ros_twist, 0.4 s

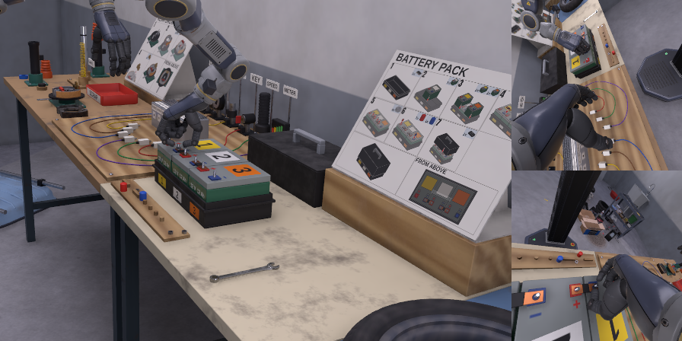R 483 -82 108, 0 0 -100, -79 62 0, 8, tips 18 30 106, 18 64 108, 7 43 74, -10 40 66, -21 39 60. L 420 270 251, -7 25 -97, -25 93 26, 85, tips 15 3 124, 21 -97 125, 4 -97 125, -12 -98 122, -27 -94 107. Base. Camera -91 -1344 534, 50 80 -32, 86 -51 6

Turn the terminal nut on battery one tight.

right_twist: {linear: {x: -0.004, y: 0.000, z: -0.012}, angular: {x: 0.00, y: 0.00, z: 1.08}}
right_gripper: {position: 0.009}
right_thumb: {thumb_x: 0.000, thumb_y: 0.000, thumb_z: 0.000}
right_index: {index_x: 0.000, index_y: 0.000, index_z: 0.000}
right_middle: {middle_x: 0.000, middle_y: 0.000, middle_z: 0.000}
right_ring: {ring_x: 0.000, ring_y: 0.000, ring_z: 0.000}
right_little: {little_x: 0.000, little_y: 0.000, little_z: 0.000}
left_twist: {linear: {x: 0.000, y: 0.002, z: -0.001}, angular: {x: 0.00, y: 0.00, z: 0.00}}
left_gripper: {position: 0.085}
left_thumb: {thumb_x: 0.000, thumb_y: 0.000, thumb_z: 0.000}
left_index: {index_x: 0.000, index_y: 0.000, index_z: 0.000}
left_middle: {middle_x: 0.000, middle_y: 0.000, middle_z: 0.000}
left_ring: {ring_x: 0.000, ring_y: 0.000, ring_z: 0.000}
left_little: {little_x: 0.000, little_y: 0.000, little_z: 0.000}
cmd_vel: {linear: {x: 0.000, y: 0.000}, angular: {z: 0.000}}
